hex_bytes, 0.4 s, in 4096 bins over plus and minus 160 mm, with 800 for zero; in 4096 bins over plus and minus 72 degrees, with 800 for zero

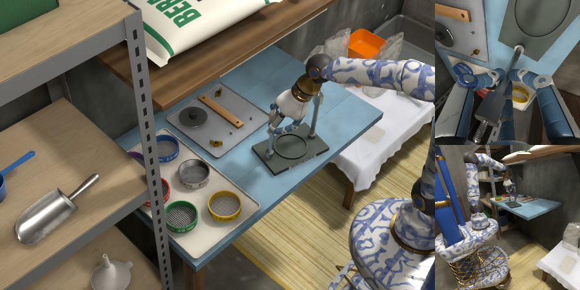R 158 1192 1145, -39 92 5, 35 20 -92, 8, tips 0 -13 146, 8 5 145, -11 6 146. Base. Camera 2091, 0 74 67, 100 0 0

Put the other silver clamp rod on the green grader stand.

7DD7E57A7800800800F66800800800800800800800800800800800800
